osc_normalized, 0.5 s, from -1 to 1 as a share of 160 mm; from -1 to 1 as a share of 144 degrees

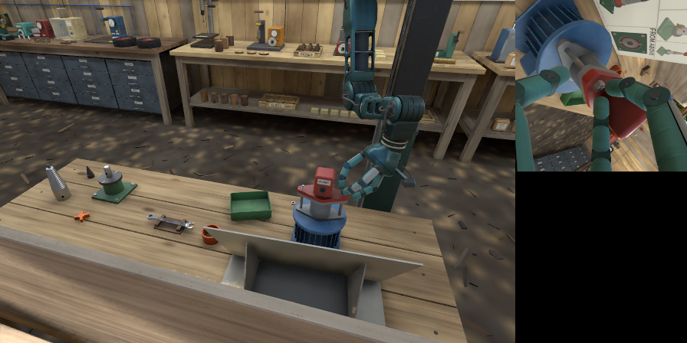R 18 414 214, 59 36 -72, 61 37 69, 33, tips 0 -46 152, 12 7 152, -12 7 153. Base. Camera 50 1076 692, 27 -78 -56, -95 -32 -1

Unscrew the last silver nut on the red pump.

[0.006, 0.058, -0.008, -0.001, -0.001, -0.427, 0.54, 0.000, 0.000, 0.000, 0.000, 0.000, 0.000, 0.000, 0.000, 0.000, 0.000, 0.000, 0.000]
